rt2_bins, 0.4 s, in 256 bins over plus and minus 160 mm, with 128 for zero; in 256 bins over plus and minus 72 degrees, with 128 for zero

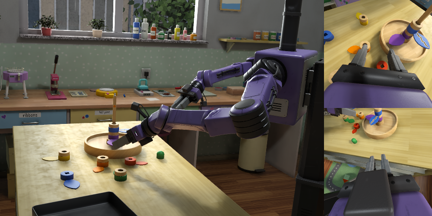R 489 11 141, 29 76 -58, 93 -36 0, 20. L 503 413 85, 82 -1 -57, -1 -100 0, 59. Camera -254 1569 543, 45 -86 -23, -88 -47 6

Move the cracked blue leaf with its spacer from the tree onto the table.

0 128 128 128 128 128 128 201 154 89 138 128 128 129 94
